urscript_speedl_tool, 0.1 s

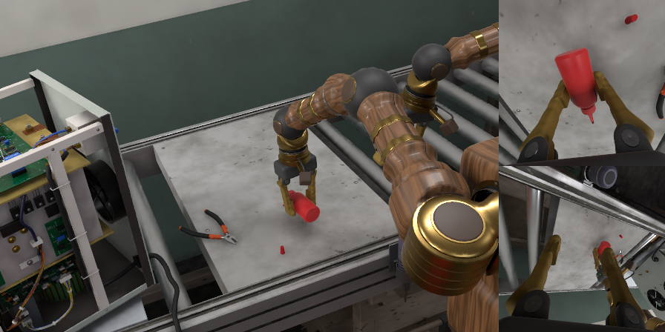R 227 679 1077, -29 95 6, -85 -24 -46, 68. L 22 824 1131, 3 100 -5, -89 0 -46, 37. Camera 876, -6 53 85, 99 11 0

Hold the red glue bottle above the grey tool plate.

speedl(in_tool([0.000, 0.000, 0.000, 0.00, 0.00, 0.00]), a=5) # right
rq_move(82) # right
speedl(in_tool([0.000, 0.000, 0.000, 0.00, 0.00, 0.00]), a=5) # left
rq_move(171) # left
